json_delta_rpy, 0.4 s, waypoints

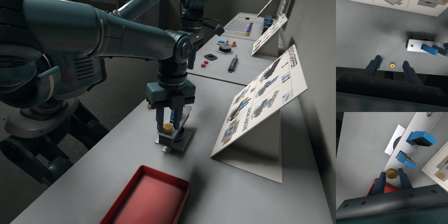R 417 -161 99, 1 -1 -100, 84 54 0, 35. L 426 63 180, 0 -1 -100, -30 -95 0, 62. Base. Camera 485 -604 428, -13 83 -54, 98 20 7

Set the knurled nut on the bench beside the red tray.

{"right": {"position": {"x": -0.3, "y": 0.1, "z": -0.5}, "rotation": {"roll": 0.0, "pitch": 0.0, "yaw": -17.0}, "grip": 0.00}, "left": {"position": {"x": 0.0, "y": 0.0, "z": -0.1}}}
